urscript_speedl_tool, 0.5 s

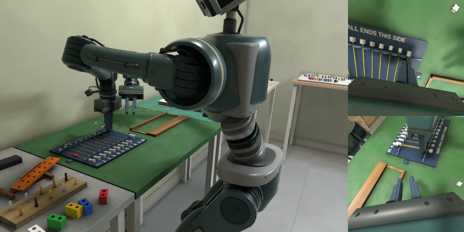R -179 375 1230, 5 71 -71, -100 0 -7, 18. L -247 406 1102, 0 100 0, 49 0 87, 1. Base. Camera 446, 1 30 95, 100 -4 0

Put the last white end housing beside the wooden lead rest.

speedl(in_tool([-0.091, -0.037, -0.075, -0.93, -0.10, 1.00]), a=5) # right
rq_move(212) # right
speedl(in_tool([-0.001, 0.001, 0.037, 0.00, 0.00, 0.00]), a=5) # left
rq_move(227) # left
set_base([0.000, 0.000, 0.000])
